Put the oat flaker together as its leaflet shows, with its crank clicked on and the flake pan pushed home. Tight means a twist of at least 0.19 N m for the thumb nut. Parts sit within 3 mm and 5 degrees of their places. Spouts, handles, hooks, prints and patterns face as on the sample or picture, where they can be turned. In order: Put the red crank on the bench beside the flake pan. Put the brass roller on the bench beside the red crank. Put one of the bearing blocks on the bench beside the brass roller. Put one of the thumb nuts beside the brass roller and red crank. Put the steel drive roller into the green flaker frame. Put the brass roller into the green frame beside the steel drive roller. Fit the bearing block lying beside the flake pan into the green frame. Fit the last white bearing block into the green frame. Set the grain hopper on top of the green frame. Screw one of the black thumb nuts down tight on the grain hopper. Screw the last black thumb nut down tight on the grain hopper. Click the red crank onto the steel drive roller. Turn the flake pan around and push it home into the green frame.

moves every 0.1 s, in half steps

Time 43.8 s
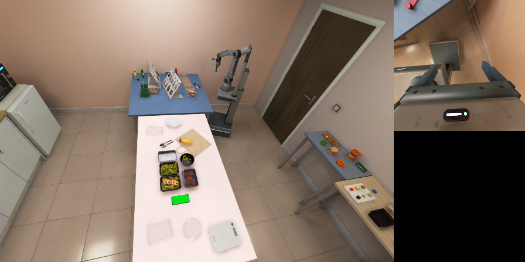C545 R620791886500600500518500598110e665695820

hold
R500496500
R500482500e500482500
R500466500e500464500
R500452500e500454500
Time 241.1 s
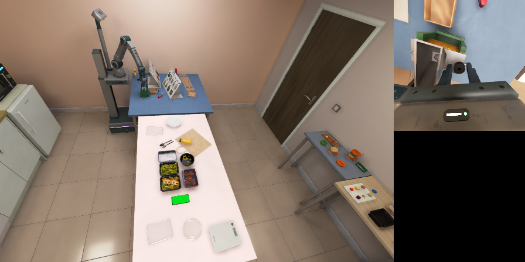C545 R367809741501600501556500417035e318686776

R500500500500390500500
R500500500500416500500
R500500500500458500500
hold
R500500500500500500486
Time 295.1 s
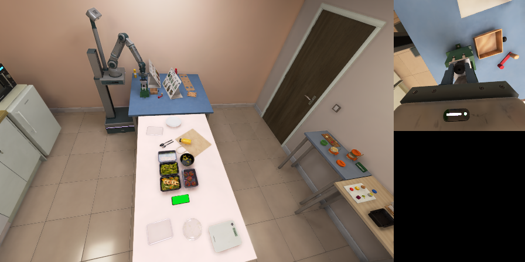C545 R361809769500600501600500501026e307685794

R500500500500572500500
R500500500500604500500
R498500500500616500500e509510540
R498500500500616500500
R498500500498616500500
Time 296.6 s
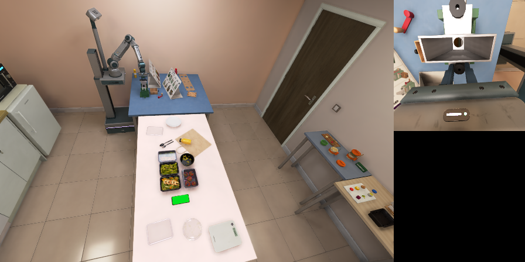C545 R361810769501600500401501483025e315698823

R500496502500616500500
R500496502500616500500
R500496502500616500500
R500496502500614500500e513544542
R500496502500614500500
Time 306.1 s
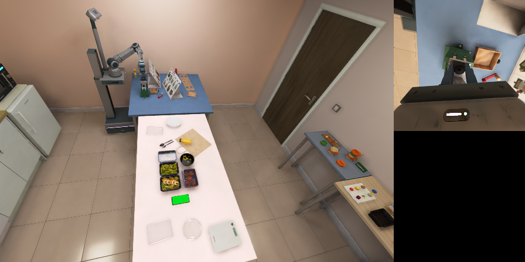C545 R360810769500600500586500551025e325729847

R500500500500500500500
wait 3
R500500500500498500510
R500500500500500500509
R500500500500500500500
hold
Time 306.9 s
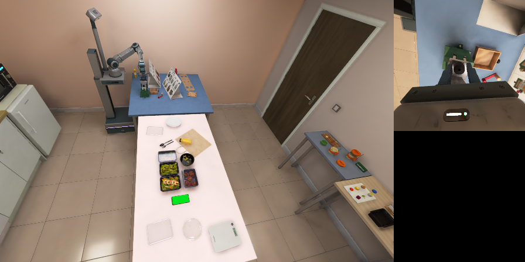C545 R360810769500600501586500551034e325729846

R500500500500492500500
R500496500500454500500
R502494500500412500500e492470488
R502496498500390500500
R500500500500384500500
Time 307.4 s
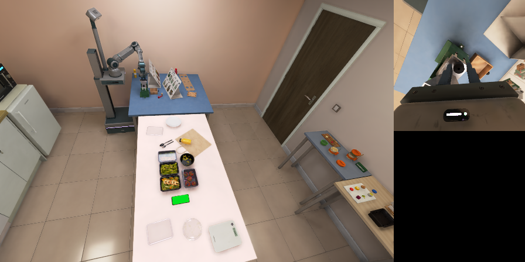C545 R361810769500600501559499581034e324724844

R498500500500384500500e487458480
R498498498500384500500
R500500498498384500500
R500500500500384500500e485458472
R500500500500384500500
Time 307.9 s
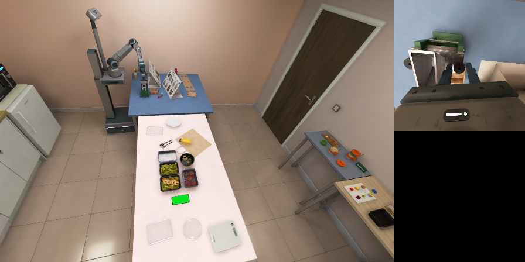C545 R361810769500600500452500588034e321713838

R500500500500384500500
R500500498500384500500e485458464
R498500498500384500500
R500500500500384500500
R500498500500384500500e485460456
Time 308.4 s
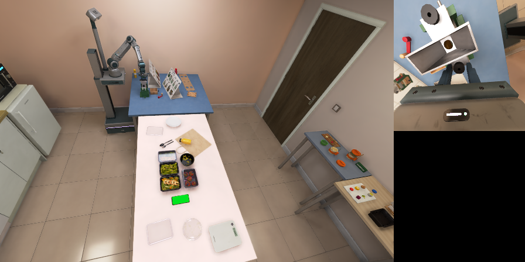C545 R361810769501600500400501505034e317702827

R500498500500384500500
R500500500500384500500
R500500500500384500500e486470454
R500500498500384500500
R500500500498384500500
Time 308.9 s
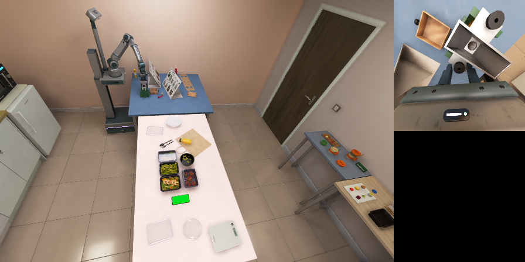C545 R361810769501600501445501417034e313693816

R500500500500384500500
R500500500500384500500e489482458
R500500500500384500500
R500500500498384500500
R500500500500384500500
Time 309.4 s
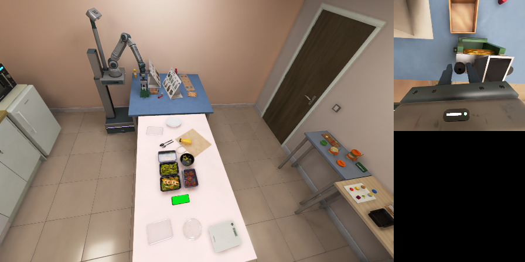C545 R361810769501600500543500410034e310688804

R498500500500384502500e493488464
R500500500500384500500
R500500500500384500500
R500500500500392500500
R500500500500430500500
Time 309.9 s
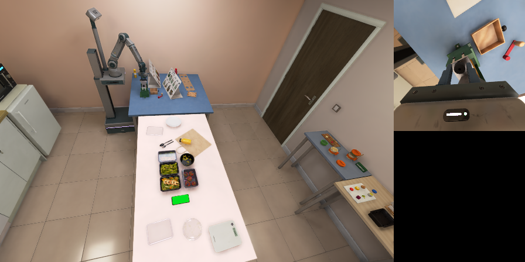C545 R361810769500600500599500489034e307685795

R500500502500472500500
hold
R500500500500502500486
hold
hold
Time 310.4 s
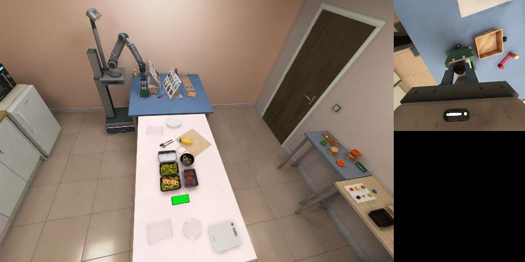C545 R361810769500600500600500501026e307685794

R500500498500500500500
R500500498500508500500e502502508
R500500498500546500492e505504520
R500500500500588500500
R498500500500610500500
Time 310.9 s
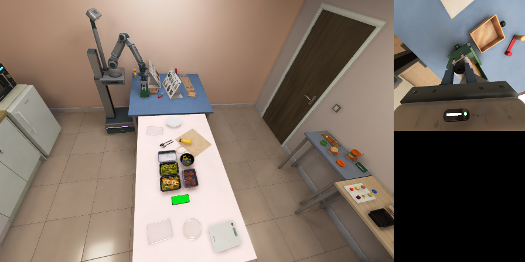C545 R361810769500600500592500461025e308686797

R498500500500616500500
R498500500500616500500e509512542
R498500500500616500500
R498500500500616500500
R498500500498616500500
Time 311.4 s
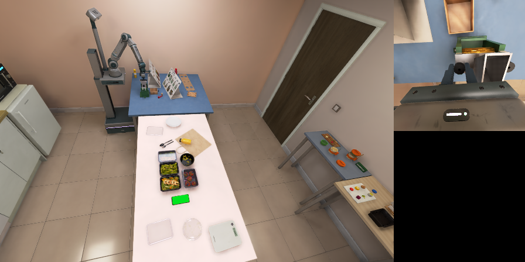C545 R361810769500600501514501401025e311689806

R498498500498616500500e512520550
R498498500498616500500
R498498500498616500500
R498498500498616500500e514530554
R498498500498618500500
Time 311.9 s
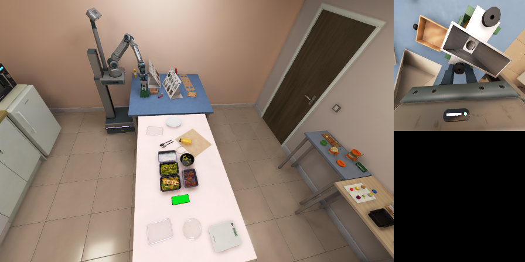C545 R361810769501600501423501437025e314695818

R498498502500616500500
R498498502500616500500e516538552
R498498502500616500500
R500496502500616500500
R500496502500616500500e513544544
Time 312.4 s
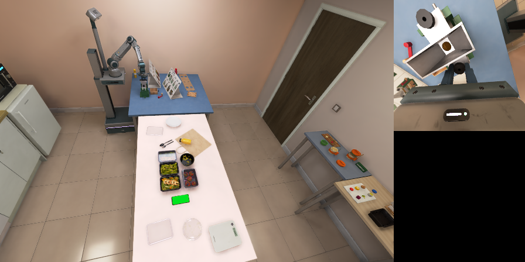C545 R361810769501600500406501534025e318704830

R500496502500616500500
R500496502500616500500
R500496502500616500500e515544536
R502496502500616500500
R502496502502616500500
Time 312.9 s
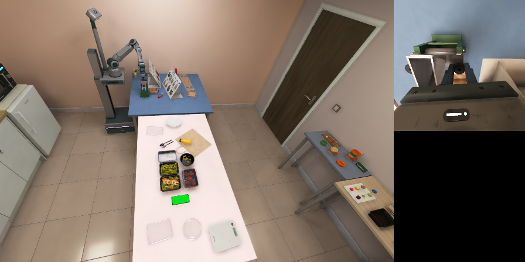C545 R360810769500600500470500596025e322716840

R502496502502616498500e511544526
R502496502500616498500
R502494502500618498500
R502494502500618498500e511538516
R502494502500608498500
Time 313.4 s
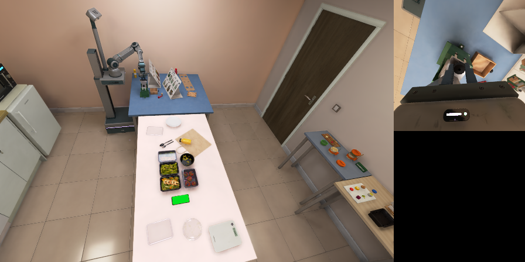C545 R360810769500600500567500574025e325727845

R502494500500570498500
hold
hold
R502494500500502500500
hold
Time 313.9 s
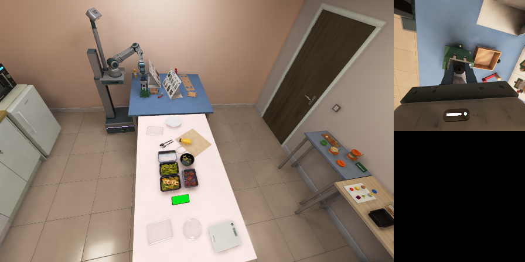C545 R360810769500600500586500550025e325729847

hold
R500500500
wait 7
R500500500500500500510
R500500500500500500509
hold
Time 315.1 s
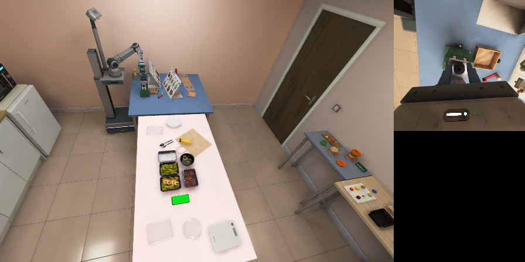C545 R360810769500600500587500550035e325729847

hold
hold
R500498500500472500500
R502496500500430500500
R502496500500400500500e489462484
R500496500500390500500e489464484
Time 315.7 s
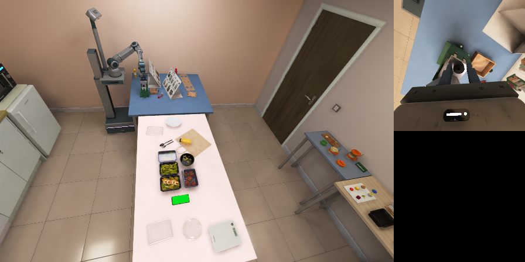C545 R361810769500600500560500580034e324725845

R498500500500390500500
R500500498500390500500e489460478
R500500498500388500500
R500500500500388500500e487460474
R500500500500416500500
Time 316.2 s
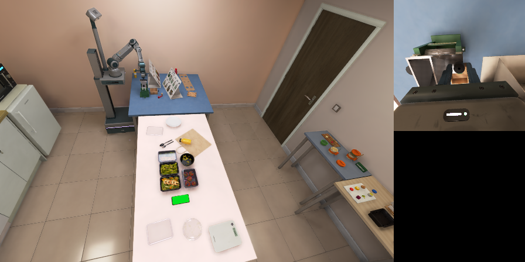C545 R361810769501600500466500594034e321714839

R500500500500460500500
R500498500500490500500
R500500500500500500486
R500500500
R500500500
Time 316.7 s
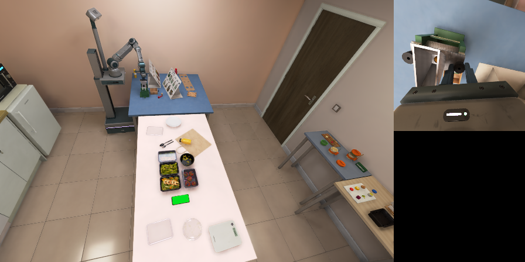C545 R361810769501600500450500587026e321713837

hold
hold
R500500500500528500492
R500500500500570500500
R500500500500602500500e513542528
R500500502500612500500
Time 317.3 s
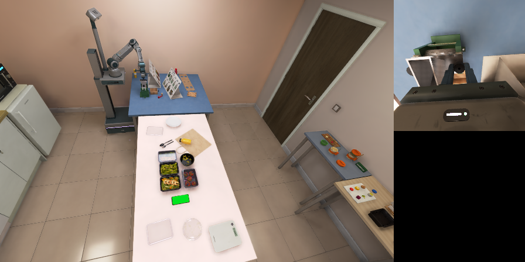C545 R361810769500600501487500599026e322717840

R500500500500466500500
hold
hold
R500500500500482500500
hold
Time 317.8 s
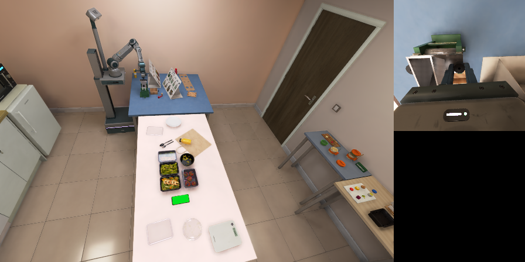C545 R361810769501600500474500597025e321715839

R500500500500502500500
R500500500500516500500
R500500500500528500500
R500500500500536500500
R500500500500532500500
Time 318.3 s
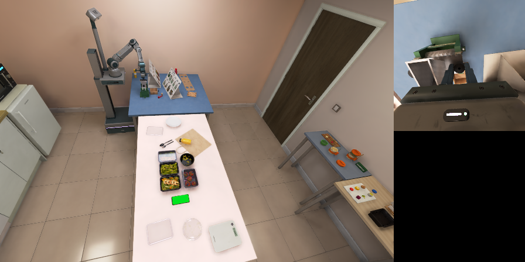C545 R361810769500600500484500599025e322716840

hold
hold
hold
R498500500500504500510
R498500500500504500509
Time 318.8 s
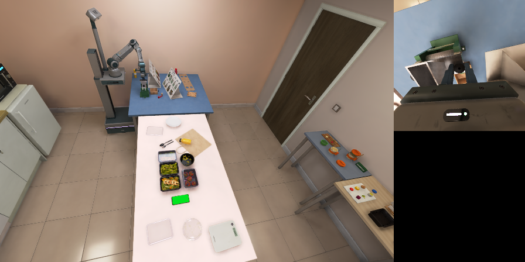C545 R361810769500600500494500600035e322717840

hold
hold
hold
hold
R500480500e494498504
R500462502
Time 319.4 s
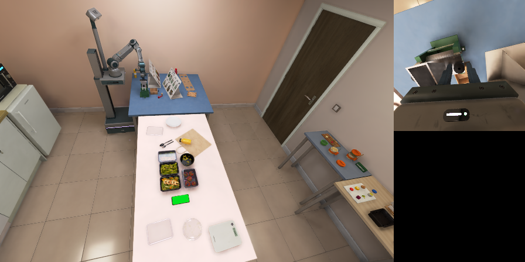C545 R361809769500600500496500600034e321717840

R497448518
R493448532502496500500
R499464530502484498500
R507482520504470498500
R512494510504462498500
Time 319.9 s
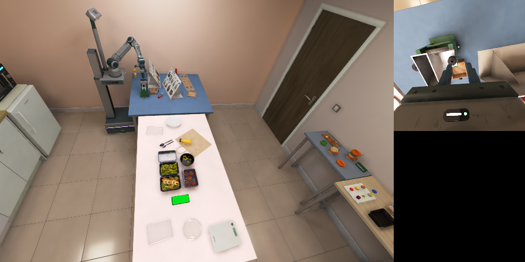C545 R360799774501600502485499599034e314710843

R514496508504462496500
R514496508504462496500e497482484
R512496510504460496500e497484484
R512496508504460494500e495482482
R512498508504462494500
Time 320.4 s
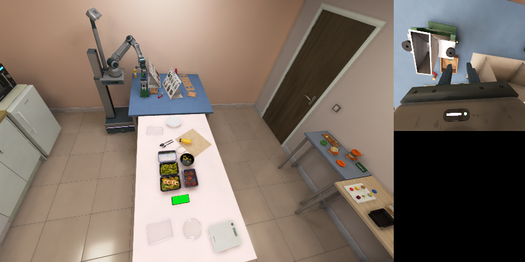C545 R364798777504600506452497588034e312705838

R512496508504462494500
R514496508504462494500
R514496508504460494500
R512496508502460494500
R512496508502462492500
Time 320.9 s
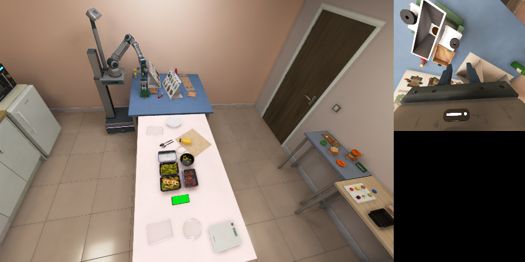C545 R367796779507599511424498566034e311700833

R512496510502462492500e495488484
R512496510502462492500e497490484
R514496510502462492500e497488482
R514496508502462492500e497486478
R512496506502462492500e497486478
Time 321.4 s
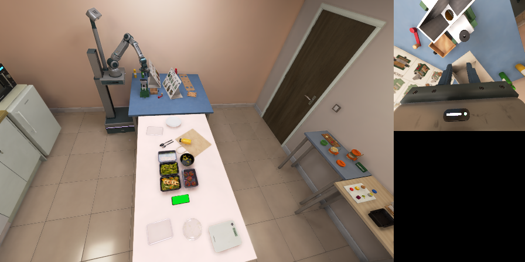C545 R371795781510598515407504536034e310697828

R512496508502462490500e497488480
R512496508502462490500
R512496506502462490500
R516498503500462490500
R518500499500462490500
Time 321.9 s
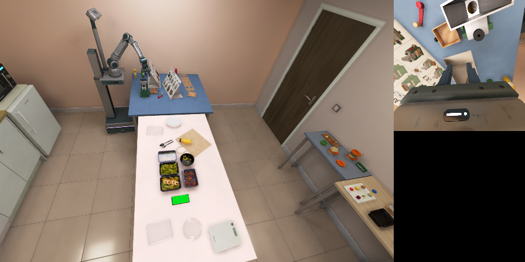C545 R374795782512597519401511507034e310694823

R520502495500462490500
R522504489500462488500
R523506483500462488500e521506475
R525508481500462488500e525510475
R527510477500464488503e529512471
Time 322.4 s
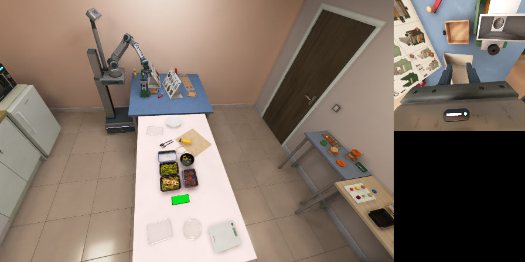C545 R379795780514596523406521473034e314695816

R531510475500464486500e529512469
R529510473500462486500
R529510473500462486500
R529510473498464486500
R529512473498464486500
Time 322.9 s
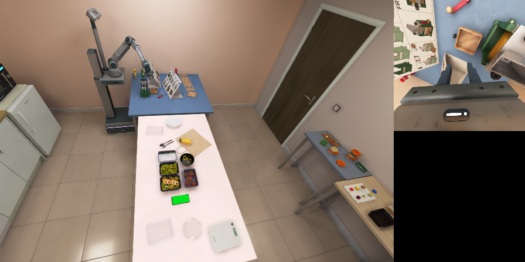C545 R387798773518594528425532442037e321698808

R531512473498464486503
R531510471498464486500
R529510471498464486500
R529510475497464484500
R529512475497464484500e525522471
